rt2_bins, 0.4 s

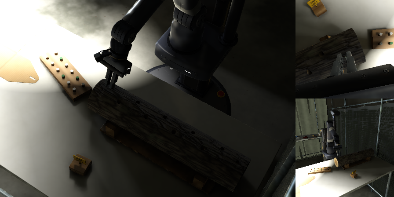R 545 -59 175, 34 -4 -94, -11 -99 0, 12. Base. Camera 1346 561 1519, -50 -28 -82, -55 84 5

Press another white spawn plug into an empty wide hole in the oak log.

0 114 71 134 128 128 103 199 128 128 128
